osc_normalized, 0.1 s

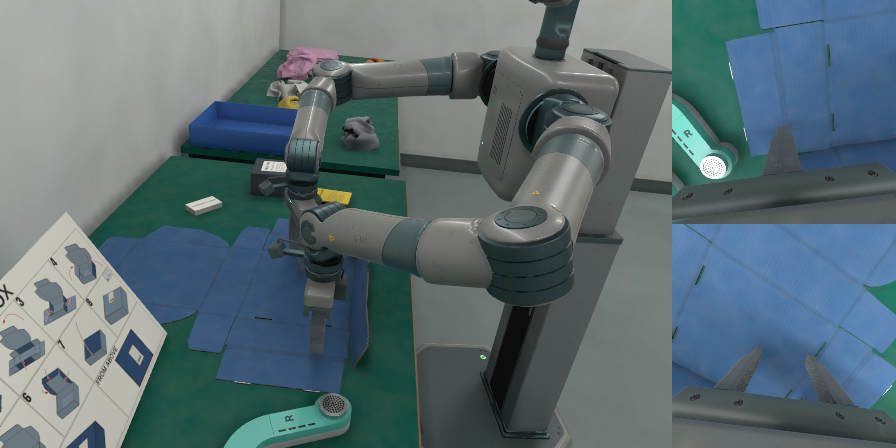R 563 82 36, 0 -1 -100, 29 -96 1, 80. L 517 387 38, 0 0 -100, -11 -99 0, 0. Base. Camera 548 1133 715, -6 -87 -48, -100 2 8

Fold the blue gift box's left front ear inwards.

[0.018, 0.001, -0.025, -0.001, 0.002, -0.130, -0.25, -0.114, 0.064, -0.005, 0.000, 0.000, 0.000, 1.00, 0.000, 0.000, 0.000]
